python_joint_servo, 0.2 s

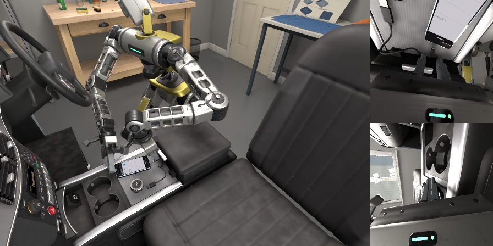R joints 50 -8 -80 63 13 -16 -73, 492 266 81, 48 81 -33, 14 -44 -89, 0. L joints 56 69 -63 110 -97 103 21, 342 349 107, -25 7 -96, -29 -96 1, 26. Torso joints 229. Base. Camera 685 804 751, -58 -50 -65, -66 75 2
right.servo_j([0.869, -0.132, -1.401, 1.091, 0.232, -0.277, -1.282])
right.gripper.move(0.000)
left.servo_j([0.976, 1.211, -1.105, 1.913, -1.688, 1.793, 0.370])
left.gripper.move(0.026)
torso.move(0.229)
base.move(0.000, 0.000, 0.000)

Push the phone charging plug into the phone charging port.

right.servo_j([0.869, -0.130, -1.400, 1.092, 0.232, -0.279, -1.282])
left.servo_j([0.960, 1.212, -1.112, 1.921, -1.704, 1.773, 0.387])
